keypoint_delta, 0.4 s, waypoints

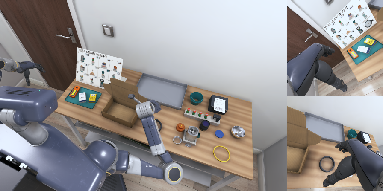R 37 874 547, -18 98 10, 63 4 77, 96, tips 15 -12 123, 21 106 124, 4 106 125, -13 107 122, -28 104 102. L -629 780 723, 0 100 0, -39 0 -92, 96, tips 15 12 123, 21 -106 124, 4 -106 125, -13 -107 122, -28 -104 102. Base. Camera 1123, 1 80 60, 100 -1 0

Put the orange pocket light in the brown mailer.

R500500500 L509522514493501518508501481t500489501i500512501m500512500r500512500l500509505 B500500500
